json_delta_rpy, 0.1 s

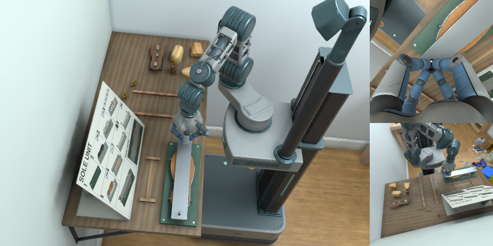R 334 142 95, 0 0 -100, 100 1 0, 13, tips 0 -16 156, 16 0 156, 0 16 157, -16 0 157. Base. Camera 364 986 1357, -1 -58 -81, -100 -7 7

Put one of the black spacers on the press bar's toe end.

{"arm": {"position": {"x": -0.3, "y": 0.1, "z": -2.3}, "grip": 0.00}}
